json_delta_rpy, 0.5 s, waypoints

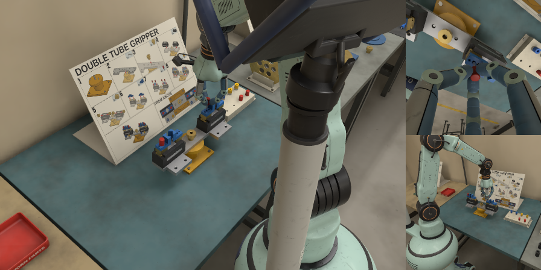R 358 -185 182, -1 -1 -100, -2 -100 1, 7, tips 0 -9 145, 12 6 146, -11 6 146. Base. Camera -125 570 889, 39 -61 -69, -79 -60 8

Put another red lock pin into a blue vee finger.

{"arm": {"position": {"x": -1.1, "y": -0.3, "z": -11.5}, "grip": 0.00, "thumb": {"thumb_x": 0.0, "thumb_y": 13.1, "thumb_z": -7.7}, "index": {"index_x": -22.9, "index_y": -10.1, "index_z": -14.0}, "middle": {"middle_x": 22.3, "middle_y": -8.7, "middle_z": -14.0}}, "base": {"forward": -0.2, "left": 0.3, "turn_left": 0.0}}
